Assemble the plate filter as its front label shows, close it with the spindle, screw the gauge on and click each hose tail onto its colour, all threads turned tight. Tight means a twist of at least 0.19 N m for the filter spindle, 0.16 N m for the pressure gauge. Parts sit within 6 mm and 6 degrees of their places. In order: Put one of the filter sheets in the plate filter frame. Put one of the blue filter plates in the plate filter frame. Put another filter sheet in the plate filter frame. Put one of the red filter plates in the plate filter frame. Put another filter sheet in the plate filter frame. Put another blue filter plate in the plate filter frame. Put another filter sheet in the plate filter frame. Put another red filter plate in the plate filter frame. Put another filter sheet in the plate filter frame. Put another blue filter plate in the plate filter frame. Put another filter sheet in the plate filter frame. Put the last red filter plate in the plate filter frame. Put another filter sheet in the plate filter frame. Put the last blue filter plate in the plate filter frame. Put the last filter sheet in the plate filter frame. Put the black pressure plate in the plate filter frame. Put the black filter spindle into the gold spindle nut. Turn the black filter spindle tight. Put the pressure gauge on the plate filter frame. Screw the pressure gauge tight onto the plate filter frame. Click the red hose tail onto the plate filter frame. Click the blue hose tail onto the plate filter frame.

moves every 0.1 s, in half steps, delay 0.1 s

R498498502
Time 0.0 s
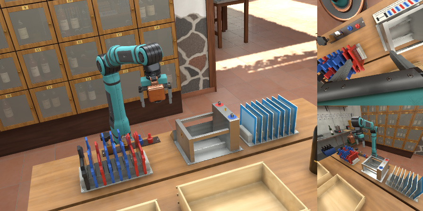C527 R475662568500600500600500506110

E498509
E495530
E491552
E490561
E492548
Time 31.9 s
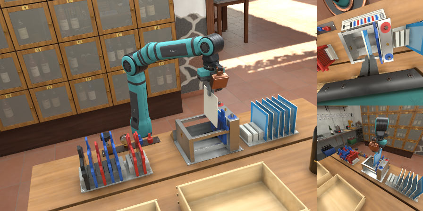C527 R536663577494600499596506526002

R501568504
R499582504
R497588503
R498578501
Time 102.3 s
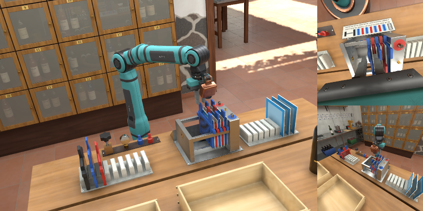C527 R526676589500600499593500536020

R574484505500426500500
R596496506500408500500
R609502508500398500500
R616502508500392500500
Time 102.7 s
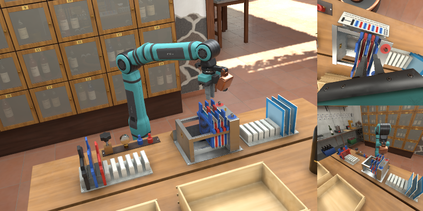C527 R537673589500600500572500569020

R616502507500392500500
R616500507502392499500
R616502507502392499500
R616502508502390498500
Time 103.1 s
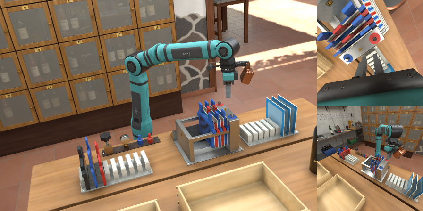C527 R561674590499600500506500600020

R616502507500390498500
R615502507500390498500
R616502506500392500500
R615502506500392500500
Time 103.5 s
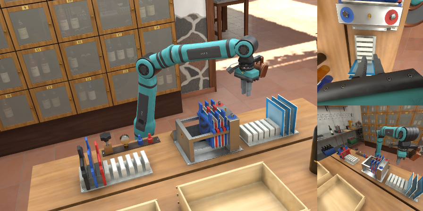C527 R582674591500600500441500581020

R617502508500392500500
R616502508502390499500
R606506508502396499500
R592514507500408500500
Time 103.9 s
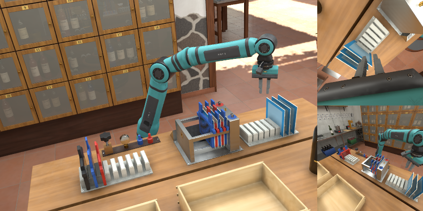C527 R604675592500600500404500526020

R566534506500426500500
R542560504500442498500
R520576501500460498500
R506572503500476498500
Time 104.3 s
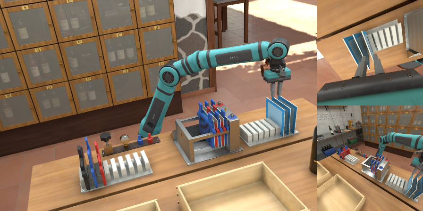C527 R616683592500600500402500481020

R499560504500488500500
R498550501
R498536501
R498518501
